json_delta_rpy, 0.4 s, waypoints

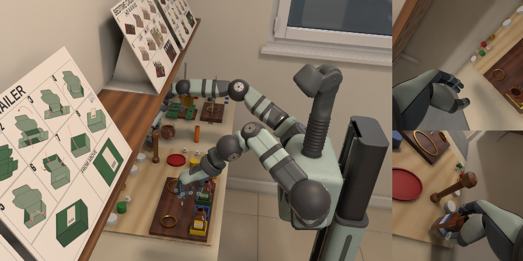R 654 -266 84, 14 -6 -99, 38 92 0, 35, tips 13 14 105, 20 61 105, 5 61 105, -8 34 50. L 419 264 231, -1 0 -100, -100 -9 1, 22, tips 13 -22 104, 20 -57 105, 5 -56 106, -9 -34 55. Base. Camera 320 1165 977, 9 -86 -51, -99 -14 6

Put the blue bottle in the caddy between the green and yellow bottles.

{"right": {"position": {"x": -70.9, "y": 9.7, "z": 36.3}, "rotation": {"roll": 0.2, "pitch": 0.4, "yaw": 3.3}, "grip": 0.24, "thumb": {"thumb_x": 1.7, "thumb_y": 22.1, "thumb_z": -5.1}, "index": {"index_x": -1.2, "index_y": -11.5, "index_z": -2.4}, "middle": {"middle_x": -0.4, "middle_y": -11.4, "middle_z": -3.5}, "ring": {"ring_x": 0.0, "ring_y": 0.5, "ring_z": -2.3}}, "left": {"position": {"x": -0.4, "y": -0.3, "z": 0.2}, "thumb": {"thumb_x": 0.0, "thumb_y": -0.1, "thumb_z": 0.0}, "index": {"index_x": -0.1, "index_y": -0.8, "index_z": -0.2}, "middle": {"middle_x": 0.0, "middle_y": 0.1, "middle_z": 0.0}, "ring": {"ring_x": 0.0, "ring_y": 0.1, "ring_z": -0.8}}, "base": {"forward": 0.1, "left": -0.1, "turn_left": 0.0}}
